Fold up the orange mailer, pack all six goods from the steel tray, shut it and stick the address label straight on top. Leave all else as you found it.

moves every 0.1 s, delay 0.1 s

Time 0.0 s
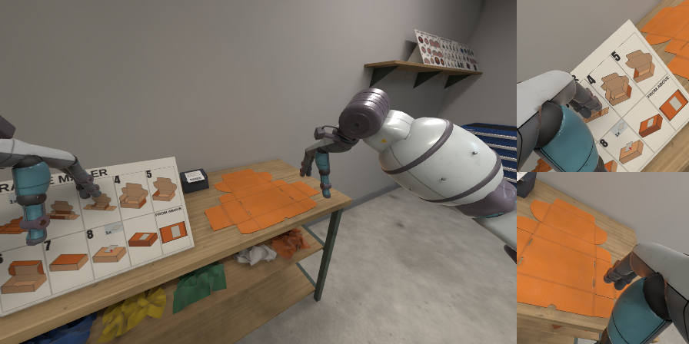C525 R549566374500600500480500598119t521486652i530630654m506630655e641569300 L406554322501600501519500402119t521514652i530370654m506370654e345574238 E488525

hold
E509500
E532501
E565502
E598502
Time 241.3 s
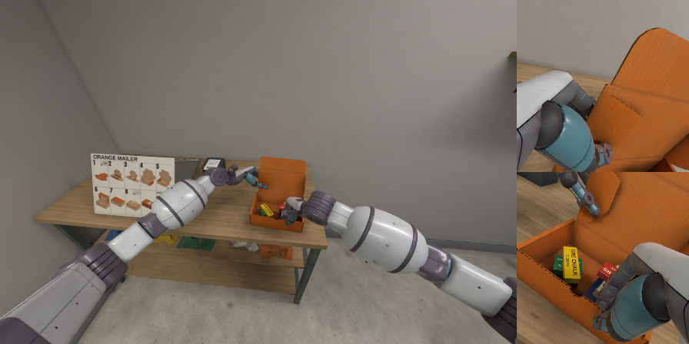C537 R535656368484599501499499600000t522551653i529569654m506566653e637608272 L512639410581556484480500402005t521453651i530429654m506427653e395620300 E505537

L500501500t500498500i500501500m500500499
L500501499t500501500i500499500m500498500
L500501499m500498500
L498501499i500499499m500498500
L493501500t500501500i500499499m500498500
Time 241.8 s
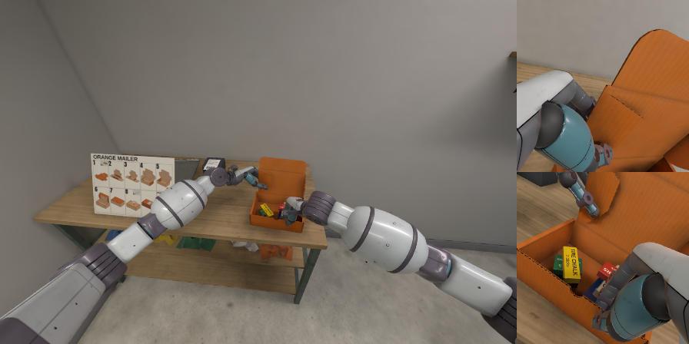C537 R535656368484599501499499600000t523551653i529569654m506566653e637608272 L512639410581556484480500402009t520455652i530426654m506425653e394620300 E505537

L486501501t500503500i500498499m500496500
L473501503t500504500i500497500m500495500
L463501505m500496500
L458501506t501501499m500499500
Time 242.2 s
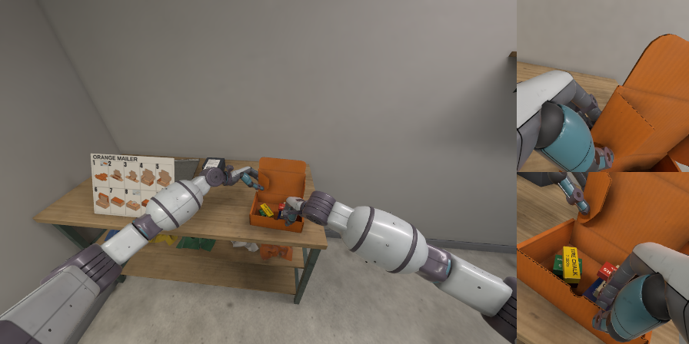C537 R535656368484599501499499600000t523551653i529569654m506566653e637608272 L504639410581556484481500402018t520459652i530421654m506420653e389619297 E505537

L461502505i499500499m500501500
L476501504t500502500i499500500
Lt500504502i500498501m500500501
Lt501505502m500499501
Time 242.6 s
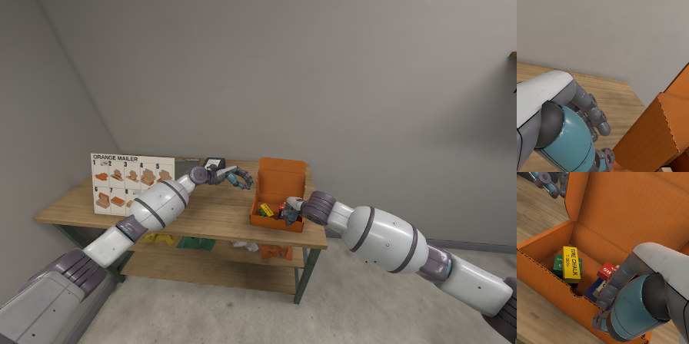C537 R536656368484599501499499600000t523551653i529569654m506566653e638608272 L491639412581556484481500402020t521461651i530421653m506420653e385618295 E505537

Li500498501
hold
Lt500501500
R499507500t500513495i500491496m500498499 L496496500501500504500t500502500i500499500m500498500
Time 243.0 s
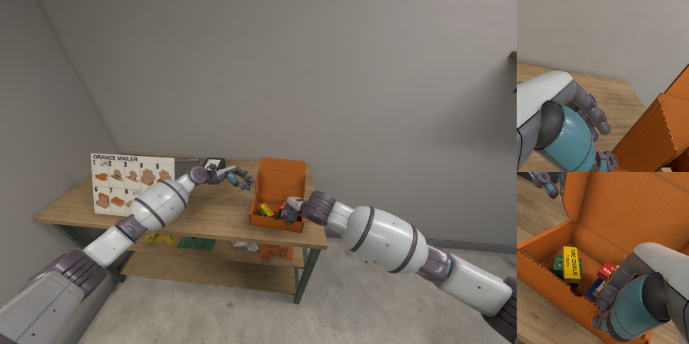C537 R535656368484599501499499600000t523551653i529569654m506566653e637608272 L491639412581556484480500402025t521465653i530419655m506419654e385618295 E505537

R499504500t501500500i500499500m500499500 L489486497502500511500e481477505
R499502499t500499500i500501500m500501500 L483478496503500517500i500499500
R499501499 L482476495504500519500t500501500
R499495499500503500500t500500499i500501500m500501500 L487476495503501519500
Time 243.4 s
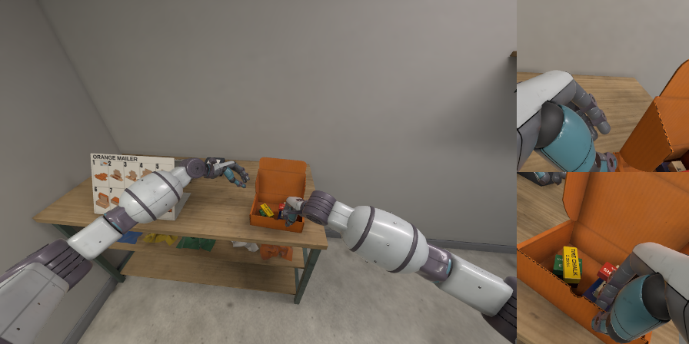C537 R535656367484599500500500600001t523548653i529571655m506567653e637608271 L484631409565575487481500402029t521466653i530418655m506417654e377607296 E505537

R500483499500508500500t500499500m500502500 L493472497502501519500
R504475499500511500500t500495500i500504500m500505500 L500468501502501519500
R511472498500511500500t499490500i500509499m500511500e504491504 L507465504501501520500
R523475495501505500500t499488500i500511500m500513501 L514461507500501520500
